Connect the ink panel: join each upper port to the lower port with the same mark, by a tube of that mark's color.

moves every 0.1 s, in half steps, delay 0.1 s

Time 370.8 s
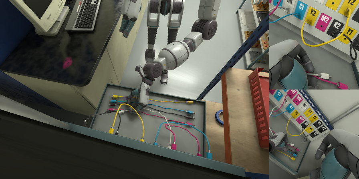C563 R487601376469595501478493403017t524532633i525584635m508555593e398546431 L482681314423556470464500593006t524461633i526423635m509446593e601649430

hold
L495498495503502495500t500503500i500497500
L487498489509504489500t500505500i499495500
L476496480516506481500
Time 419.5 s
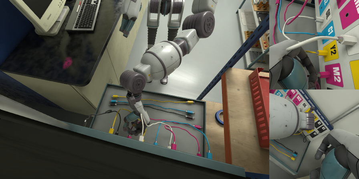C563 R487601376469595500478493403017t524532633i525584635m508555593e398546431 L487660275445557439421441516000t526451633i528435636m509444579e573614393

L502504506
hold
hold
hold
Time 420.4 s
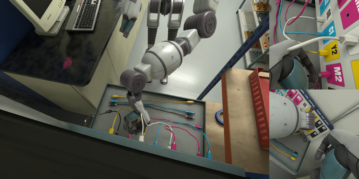C563 R487601376469595501478493403017t524532633i525584635m508555593e398546431 L487660275445558440421441516000t526452632i528434635m509445582e574613392

Lt498517502i497481501
Lt499506499i498489500m500500504
Lt500500499i499493500
Li499497500
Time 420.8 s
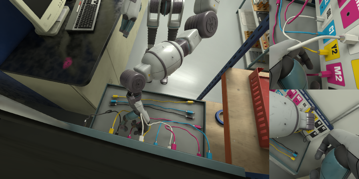C563 R487601376469595501478493403017t524532633i525584635m508555593e398546431 L487661275445558440421441516021t524470634i525412635m509446592e575613392

Lt500498500i500499500m499500501
Lt500499500i500502500
Rt500501500i500499500 Li500503500
Rt500504500i500496500 L501498502i500503500
Rt500505500i500495500 L503494503i500503501
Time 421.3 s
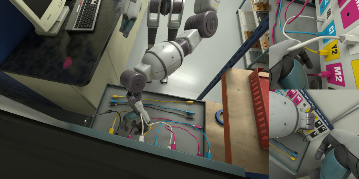C563 R487601376469595501478493403016t524533633i525584635m508555593e398546431 L487661275445558440421441516019t524468633i525412635m508446594e575613392

Ri500495500 L507488509i500503501m501500500
Ri500496500 L511482516i500503500m501500499
L518470528501502498500
Rt500501500i500499500 L525458539501504496500m500500499
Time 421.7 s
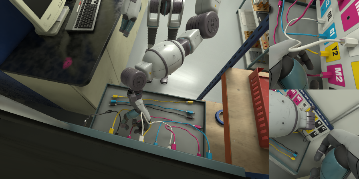C563 R487601376469595501478493403009t524537633i526578635m508555593e398546431 L488658277445558440421441516017t524468633i525416636m509446594e577614392

Rt500500499i500497499m500500499 L532442549501506496500e562514499
Rt500498500i500499500m500499500 L539432560502508493500e570512499
Rt500501500 L543426565502510493500e568508500
Ri500501500 L541424567502510493500e564504499
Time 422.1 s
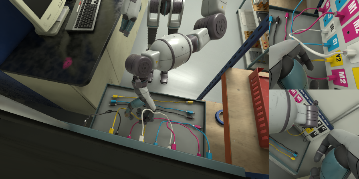C563 R487601376469595501478493403007t524538633i526576635m508554593e398546431 L495647287445560442419444519016t524468633i525416635m509446593e589618393

L541426567502510491500e562500498
Rm500501500 L544434569504512491500e560500498
L553448571505516488500e565500501
L561462572504518484500e574498504
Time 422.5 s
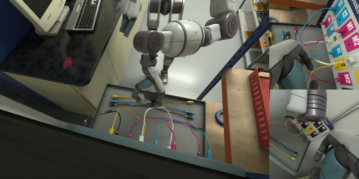C563 R487601376469595501478493403006t524539633i526577635m508554593e398546431 L504633302444564446418448524016t524468633i525416635m509446593e602618393

L568482575505522480500e581498509
L571492576505524480500e584496512
L570510572505524480500e585498516
L566528565506524478500
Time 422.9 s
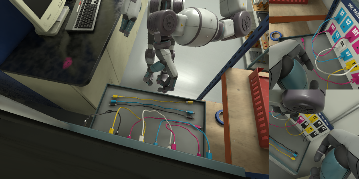C563 R487601376469595501478493403007t524539633i526577635m508555593e398546431 L517628318446571456416458535016t524468633i525416635m509446593e619618395

L560552560506526478500
L554566554505526480500
L552578552505524480500e571502532
L551580550505524480500e567498531
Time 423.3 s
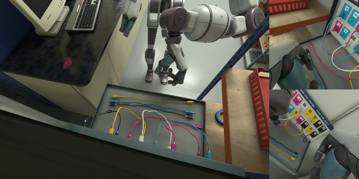C563 R487601376469595501478493403007t524539633i526577635m508555593e398546431 L530637331450580467418469548016t524468633i525416635m509446593e635619400

R507506496499500496500 L551578550505524480500e564496530
R516516489498500492500 L550582553506524478500e560498531
R533534476495502483500 L549580551504524478500e556496530
R549548466493502475500 L551578548505524480500e554494531
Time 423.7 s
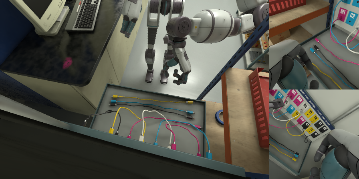C563 R489602375471596500477493403007t524539633i526577635m508555593e399547430 L541654343458588478424479561016t524468633i525416635m509446593e649619407

R561564458493500469500 L549580551505524480500e552494531
R568570454492500465500 L549578551505524480500e548494530
R570570454490500463500 L549578551505524480500e543492530
R570572454489500461500 L550582553504524478500e539494529
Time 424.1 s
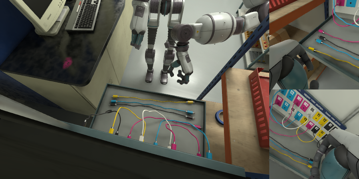C563 R502614367491600496475494403007t524539633i526577635m508555593e402557427 L551671353469594487433488573016t524468633i525416635m509446593e659618413

R570572454489500461500 L549580551504524478500e537494527
R570574454490502463500 L547580551505524480500e532496526
R570574454490502463500 L549580551505524480500e530496527
R572574453487500462500 L550580553505522480500e528498526
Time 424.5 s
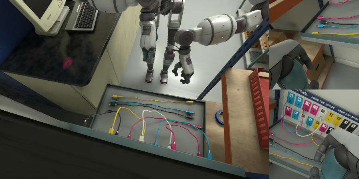C563 R517629357516598491473495404007t524539633i526577635m508555593e406570426 L562688365483598494446495584016t524468633i525416635m509446593e667617419

R570574454487500462500 L547576551503522482500e523498523
R571576456490500463500 L542572548503520482500e518500522
R570576454490502463500 L535556536503516487500e513500515
R572574453489502461500 L525538524502512491500
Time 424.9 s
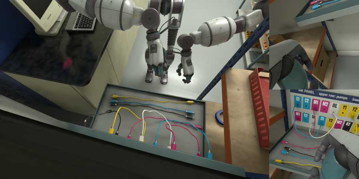C563 R533644347541590485471497404006t524539633i526577635m508555593e412586426 L572704376496600499459499591016t524468633i525416635m509446593e672617424

R573580455489502461500 L513524515503506495500
R572576453487502462500e555594518
R570576454488502464500
R570576454490502463500 L500500500
